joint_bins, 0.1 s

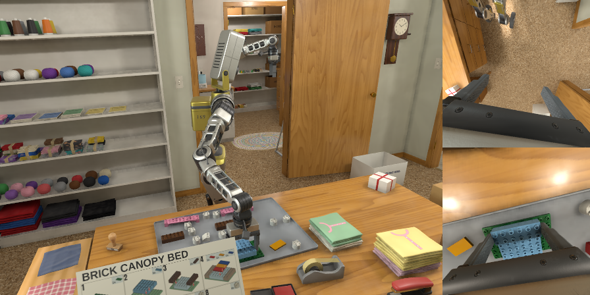R joints -38 55 46 55 -114 76 17, 103 -717 46, 1 0 -100, -96 -29 0, 95. L joints -14 138 35 80 136 -106 19, 386 337 568, 0 0 -100, 0 100 0, 110. Torso joints 469. Base. Camera 48 -1600 795, -1 94 -35, 100 -1 -4

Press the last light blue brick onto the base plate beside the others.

128 128 128 128 128 128 128 199 128 128 128 128 128 128 128 255 128 128 128 128
